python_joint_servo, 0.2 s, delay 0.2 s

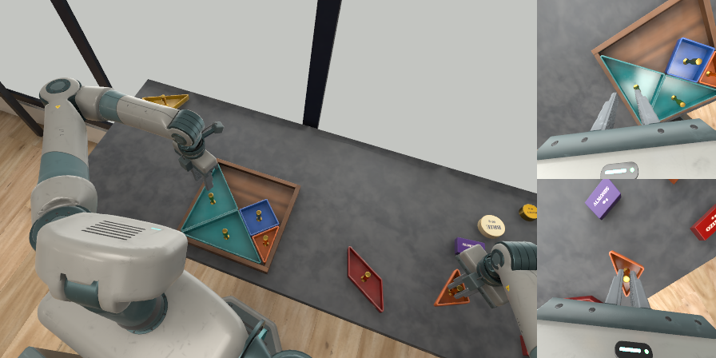R joints 85 78 -92 107 -93 84 -115, 505 -517 902, 1 0 -100, -58 -81 0, 15. L joints 78 55 -84 136 83 -92 70, 426 244 909, 0 0 -100, -19 -98 0, 40. Torso joints 694. Base. Camera 65 -211 1846, 43 27 -86, 52 -86 0
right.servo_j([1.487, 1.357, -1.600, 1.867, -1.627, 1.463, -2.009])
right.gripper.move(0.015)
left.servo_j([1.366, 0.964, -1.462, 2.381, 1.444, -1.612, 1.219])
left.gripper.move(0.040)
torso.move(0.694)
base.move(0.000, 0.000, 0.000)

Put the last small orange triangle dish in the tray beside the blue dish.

right.servo_j([1.505, 1.225, -1.550, 2.061, -1.617, 1.544, -1.471])
right.gripper.move(0.000)
left.servo_j([1.394, 1.127, -1.421, 2.165, 1.502, -1.603, 0.687])
